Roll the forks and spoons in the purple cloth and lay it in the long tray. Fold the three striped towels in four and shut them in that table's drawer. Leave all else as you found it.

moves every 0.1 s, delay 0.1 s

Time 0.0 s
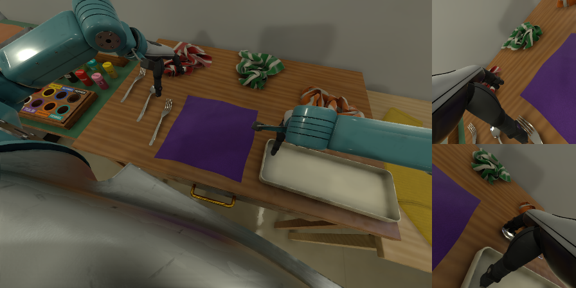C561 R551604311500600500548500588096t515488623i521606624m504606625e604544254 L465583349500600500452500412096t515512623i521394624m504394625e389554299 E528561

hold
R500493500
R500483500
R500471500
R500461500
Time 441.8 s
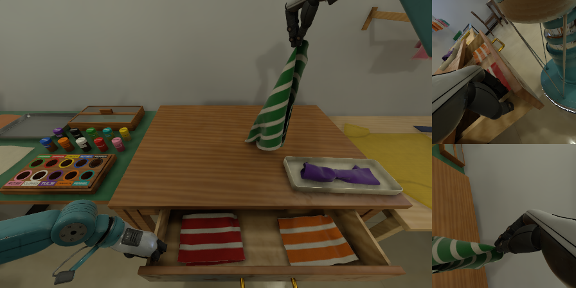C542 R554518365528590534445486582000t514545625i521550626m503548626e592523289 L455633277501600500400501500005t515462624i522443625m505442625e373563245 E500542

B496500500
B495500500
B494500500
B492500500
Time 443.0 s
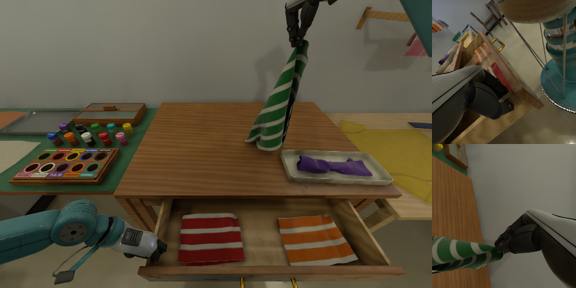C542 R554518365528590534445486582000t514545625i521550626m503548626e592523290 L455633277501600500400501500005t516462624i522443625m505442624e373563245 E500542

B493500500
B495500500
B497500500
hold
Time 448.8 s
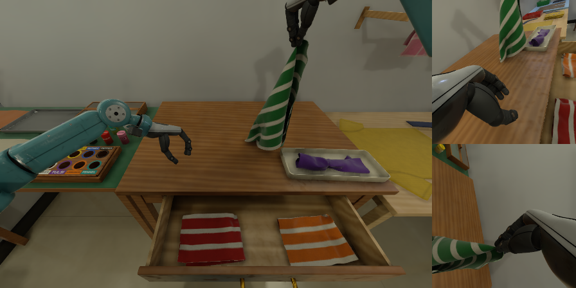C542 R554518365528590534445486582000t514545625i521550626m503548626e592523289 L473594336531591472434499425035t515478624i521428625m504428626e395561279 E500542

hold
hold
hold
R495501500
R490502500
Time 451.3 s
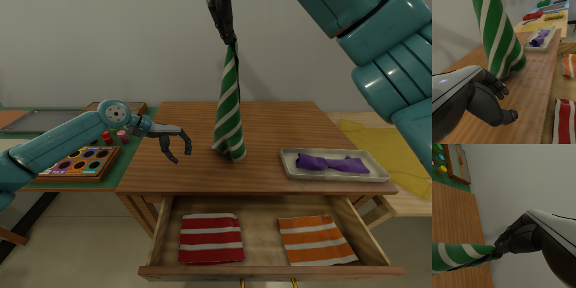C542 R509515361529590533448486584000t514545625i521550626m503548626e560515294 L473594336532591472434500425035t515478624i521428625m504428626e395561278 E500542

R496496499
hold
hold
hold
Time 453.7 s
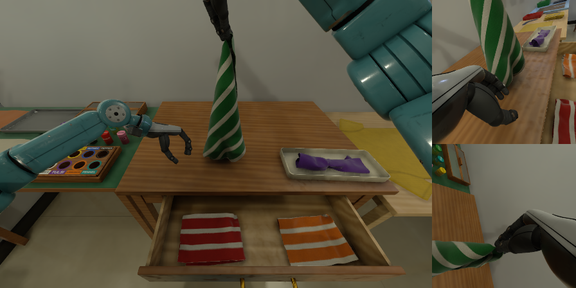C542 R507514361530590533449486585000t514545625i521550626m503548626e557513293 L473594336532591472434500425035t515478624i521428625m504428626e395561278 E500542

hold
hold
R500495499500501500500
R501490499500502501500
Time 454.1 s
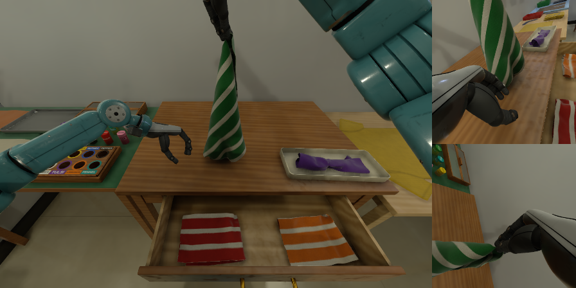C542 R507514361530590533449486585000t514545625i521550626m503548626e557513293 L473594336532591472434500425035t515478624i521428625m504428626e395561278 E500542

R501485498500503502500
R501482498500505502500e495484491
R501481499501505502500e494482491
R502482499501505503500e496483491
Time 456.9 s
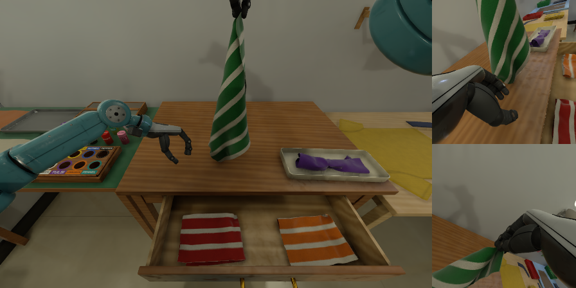C542 R513504357524593529542463583000t513548624i522550625m502549626e546496282 L473594336532591472434500425035t515478624i521428625m504428626e395561278 E500542

R501504499501503500500
hold
R500500500
hold
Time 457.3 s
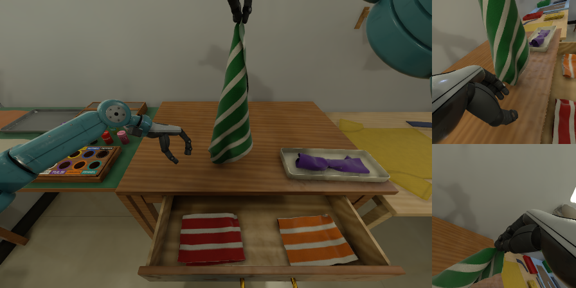C542 R513505356524592529545462581000t513548624i521549625m502550627e547497283 L473594336532591472434500425035t515478624i521428625m504428626e395561278 E500542

hold
hold
hold
hold
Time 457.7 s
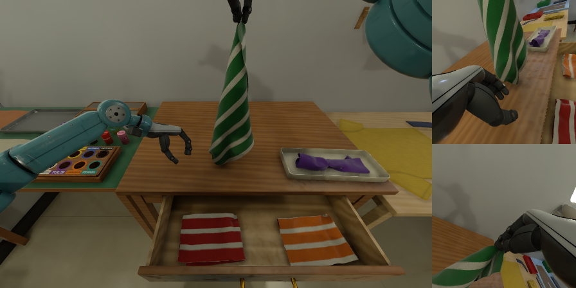C542 R513505356524592529545462581000t513549624i521548625m502550627e546497283 L473594336532591472434500425035t515478624i521428625m504428626e395561278 E500542

hold
hold
hold
hold
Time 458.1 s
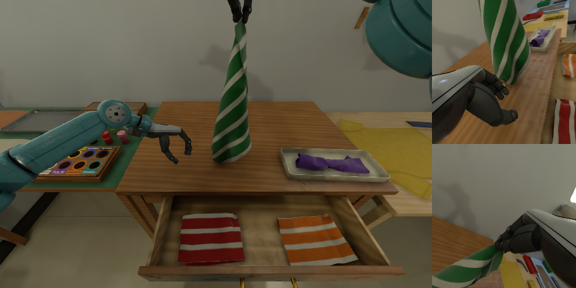C542 R513505356524592529545462581000t513549624i521548625m502550627e546497283 L473594336532591472434500425035t515478624i521428625m504428626e395561278 E500542

hold
hold
hold
hold
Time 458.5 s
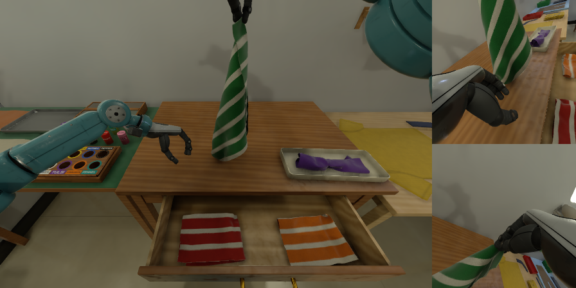C542 R513505356524592529545462581000t513549624i521548625m502550627e546497283 L473594336532591472434500425035t515478624i521428625m504428626e395561278 E500542

hold
hold
hold
hold
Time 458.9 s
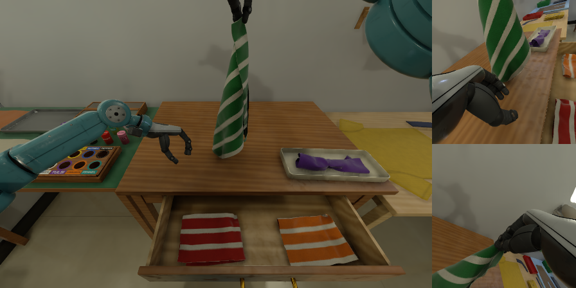C542 R513505356524592529545462581000t513549624i521548625m502550627e546497283 L473594336532591472434500425035t515478624i521428625m504428626e395561278 E500542

hold
hold
hold
hold
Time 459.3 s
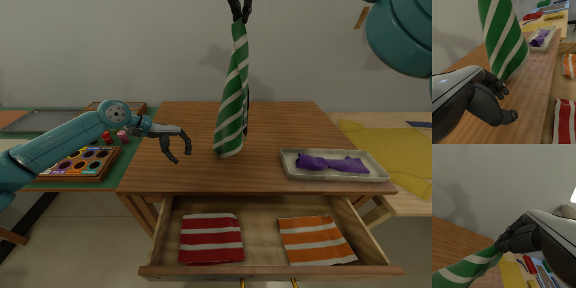C542 R513505356524592529545462581000t513549624i521548625m502550627e546497283 L473594336532591472434500425035t515478624i521428625m504428626e395561278 E500542

hold
hold
hold
hold
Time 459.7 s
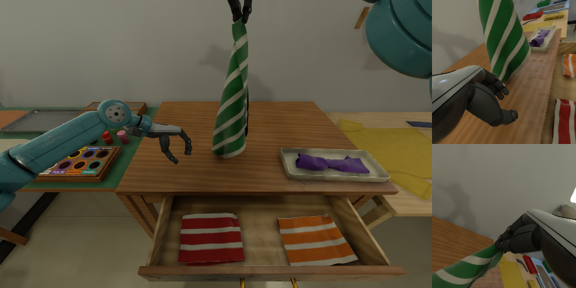C542 R513505356524592529545462581000t513549624i521548625m502550627e546497283 L473594336532591472434500425035t515478624i521428625m504428626e395561278 E500542

hold
hold
hold
hold
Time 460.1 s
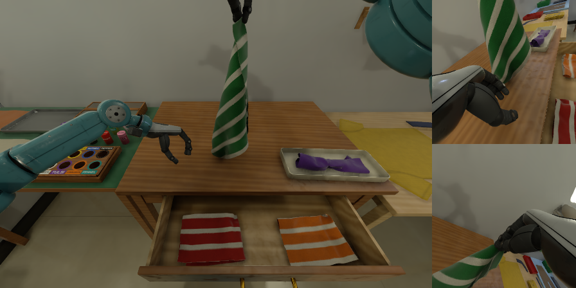C542 R513505356524592529545462581000t513549624i521548625m502550627e546497283 L473594336532591472434500425035t515478624i521428625m504428626e395561278 E500542

hold
hold
hold
hold
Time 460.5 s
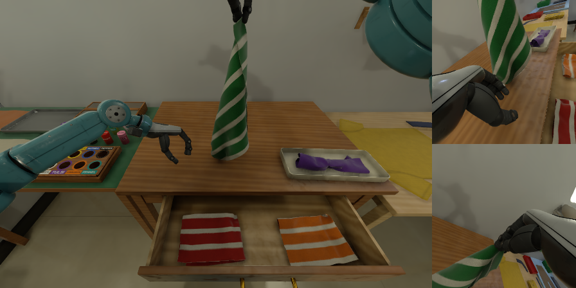C542 R513505356524592529545462581000t513549624i521548625m502550627e546497283 L473594336532591472434500425035t515478624i521428625m504428626e395561278 E500542

hold
hold
hold
hold
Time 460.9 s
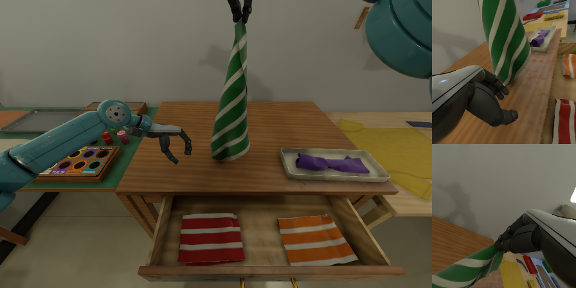C542 R513505356524592529545462581000t513549624i521548625m502550627e546497283 L473594336532591472434500425035t515478624i521428625m504428626e395561278 E500542

hold
hold
hold
hold
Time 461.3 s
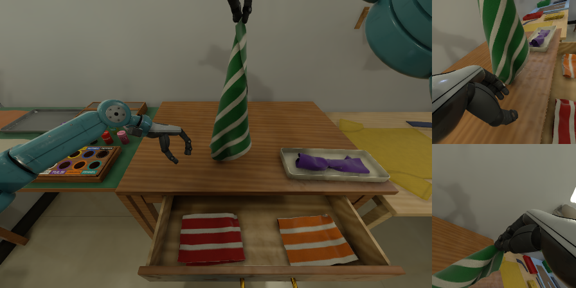C542 R513505356524592529545462581000t513549624i521548625m502550627e546497283 L473594336532591472434500425035t515478624i521428625m504428626e395561278 E500542

hold
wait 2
R501498500
R503496500
R506494499
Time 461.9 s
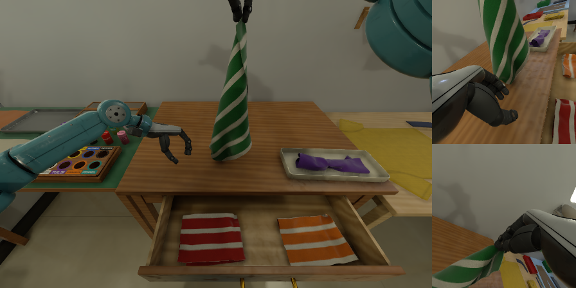C542 R514504356525592529545462581000t513549624i521548625m502550627e546497283 L473594336532591472434500425035t515478624i521428625m504428626e395561278 E500542

R508492499
R509491499
R508491499
R508491499
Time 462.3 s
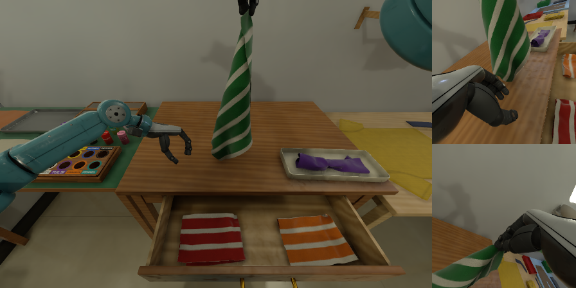C542 R517501356524592529545462581000t513549624i521548625m502550627e548495282 L473594336532591472434500425035t515478624i521428625m504428626e395561278 E500542

R509491499
R509492499
R508492499
R508491499
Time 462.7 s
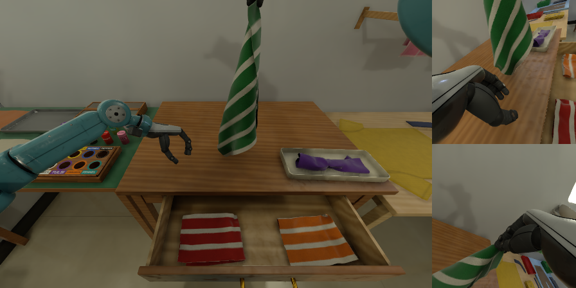C542 R520498356524592529545462581000t513549624i521548625m502550627e550494281 L473594336532591472434500425035t515478624i521428625m504428626e395561278 E500542

R509491499
R509491499
R508492500
R508492500
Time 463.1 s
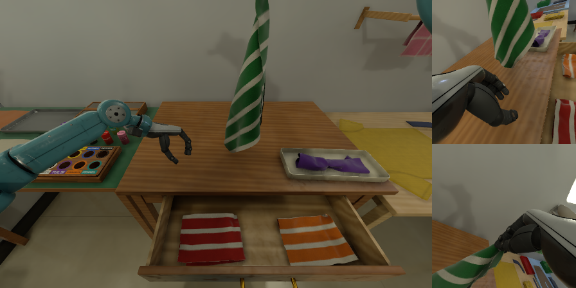C542 R524494355524592529545462581000t513549624i521548625m502550627e552492281 L473594336532591472434500425035t515478624i521428625m504428626e394561278 E500542

R508491499
R509491499
R509491499
R508491499
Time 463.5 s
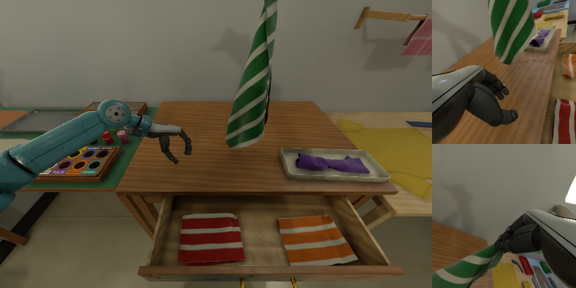C542 R528490355524592529545462581000t513549624i521548625m502550627e554491280 L473594336532591472434500425035t515478624i521428625m504428626e395561278 E500542

R508491499e503494495
R508492499e503494495
R508492499
R506494500
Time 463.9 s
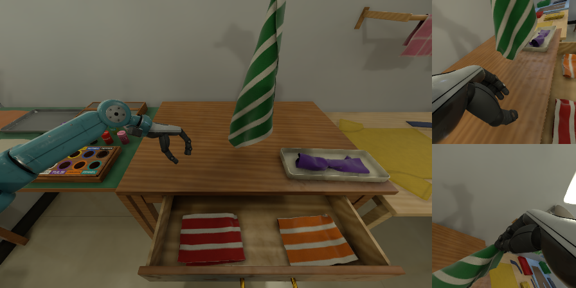C542 R531487355524592529545462581000t513549624i521548625m502550627e555489278 L473594336532591472434500425035t515478624i521428625m504428626e395561278 E500542

R504495500
hold
hold
R500500500
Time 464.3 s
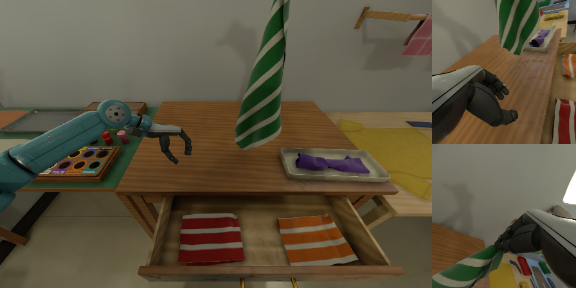C542 R533485354524592529545462581000t513549624i521548625m502550627e555488278 L473594336532591472434500425035t515478624i521428625m504428626e395561278 E500542

hold
hold
hold
hold
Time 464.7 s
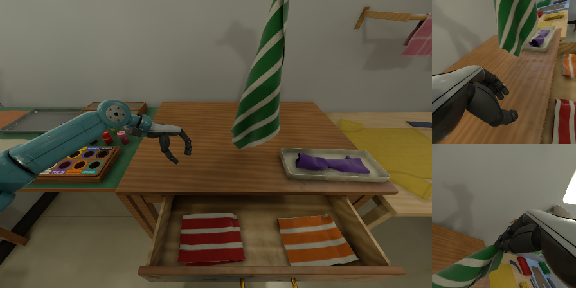C542 R533485354524592529545462581000t513549624i521548625m502550627e555488277 L473594336532591472434500425035t515478624i521428625m504428626e395561278 E500542

hold
hold
hold
hold
